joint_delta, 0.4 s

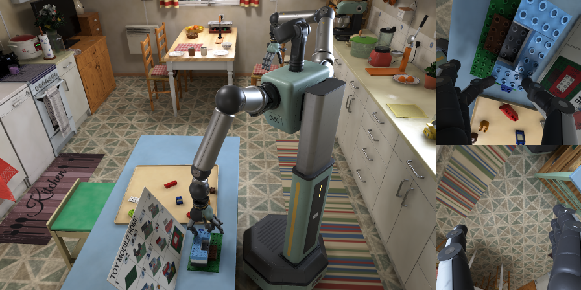R joints -29 139 29 95 -75 40 35, 528 -389 395, 0 0 -100, 0 100 0, 126, tips 0 -75 145, 23 74 147, 0 74 147, -23 74 147. L joints 39 131 -119 106 -15 15 -49, -40 666 90, 0 0 -100, 44 90 0, 40, tips 0 30 144, 23 -77 145, 0 -28 146, -23 -84 143. Torso joints 785. Base. Camera -769 1164 1112, 64 -52 -56, -65 -76 -3

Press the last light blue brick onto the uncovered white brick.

R500498497498500500496500 L499504500507501496499513t500507501i500477486m500492501r500482486 B500500500
